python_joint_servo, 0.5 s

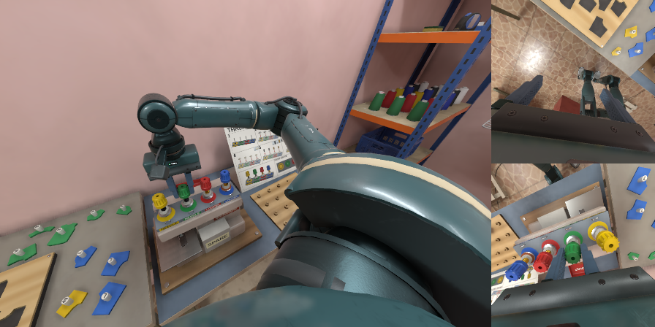R joints 90 51 -78 116 95 -101 -87, 402 -199 1023, 0 -1 -100, 47 88 -1, 29. L joints -7 113 26 123 119 -91 40, 323 329 1111, 0 0 -100, 0 -100 0, 110. Torso joints 399. Base. Head -51 37. Camera 84 -68 1341, 50 -62 -60, -78 -63 0
right.servo_j([1.563, 0.888, -1.370, 2.020, 1.652, -1.756, -1.515])
right.gripper.move(0.029)
left.servo_j([-0.117, 1.979, 0.446, 2.152, 2.080, -1.594, 0.704])
left.gripper.move(0.110)
torso.move(0.399)
base.move(0.000, 0.000, 0.000)
head.move(-0.890, 0.647)

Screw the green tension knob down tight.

right.servo_j([1.591, 0.891, -1.398, 2.015, 1.669, -1.742, -0.405])
right.gripper.move(0.000)
left.servo_j([-0.115, 1.983, 0.449, 2.148, 2.085, -1.598, 0.702])
torso.move(0.398)
head.move(-0.888, 0.647)
